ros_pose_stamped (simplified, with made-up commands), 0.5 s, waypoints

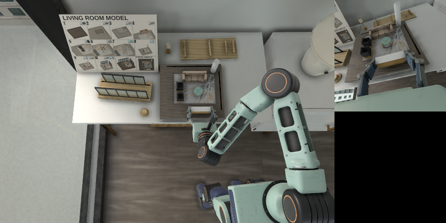R 438 199 73, 79 -8 -61, -10 -99 1, 89. Base. Camera 147 384 1172, 27 -3 -96, -11 -99 0
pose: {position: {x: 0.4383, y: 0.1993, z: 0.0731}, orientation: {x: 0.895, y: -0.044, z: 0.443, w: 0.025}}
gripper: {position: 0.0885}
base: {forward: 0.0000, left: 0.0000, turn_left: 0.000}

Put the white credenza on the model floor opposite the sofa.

pose: {position: {x: 0.4391, y: 0.1994, z: 0.0641}, orientation: {x: 0.897, y: -0.044, z: 0.440, w: 0.024}}
gripper: {position: 0.0786}
base: {forward: 0.0000, left: 0.0001, turn_left: 0.000}
